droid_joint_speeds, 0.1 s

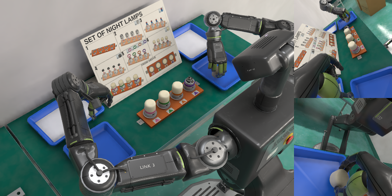R joints 80 55 -76 98 122 -106 -101, 368 -248 51, 0 0 -100, -87 49 0, 38, tips 15 19 124, 24 72 125, 6 71 125, -10 40 65, -21 39 59. L joints 112 70 -96 92 129 -83 -55, 431 312 171, -2 0 -100, -17 98 0, 40, tips 15 -9 124, 15 -84 125, 7 -43 74, -10 -40 66, -22 -39 59. Torso joints 288. Base. Camera -256 712 1106, 50 -44 -75, -66 -75 0

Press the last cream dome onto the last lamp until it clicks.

[0.34, -0.36, 0.00, -0.13, 0.26, -0.05, 0.39, 0.78, 0.000, 0.000, 0.000, 0.000, 0.000, 0.000, 0.000, 0.000, 0.000, 0.000, 0.000, 0.000, 0.000, 0.000, 0.000, -0.02, 0.01, -0.01, 0.01, -0.01, 0.02, -0.01, 0.59, 0.000, 0.000, 0.000, 0.000, 0.000, 0.000, 0.000, 0.000, 0.000, 0.000, 0.000, 0.000, 0.000, 0.000, 0.000, 0.009, 0.000, 0.000, 0.00]
